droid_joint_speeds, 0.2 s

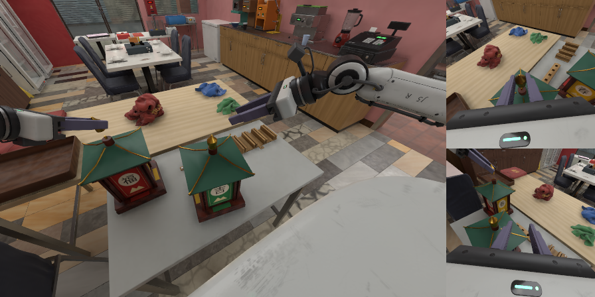R joints 99 100 -90 131 -82 42 -5, 456 -290 349, 68 47 -57, 57 -82 0, 46. L joints 56 24 -31 91 -119 73 -10, 648 72 339, 55 -60 -58, -74 -67 0, 28. Torso joints 397. Base. Head -32 45. Camera 139 -43 608, 60 -37 -71, -53 -85 0

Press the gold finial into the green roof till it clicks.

[0.00, 0.00, 0.00, 0.00, 0.00, 0.00, -0.01, 0.64, -0.06, 0.00, -0.02, -0.04, -0.05, -0.09, 0.00, 1.00, 0.000, 0.000, 0.000, 0.00, 0.00, 0.00]
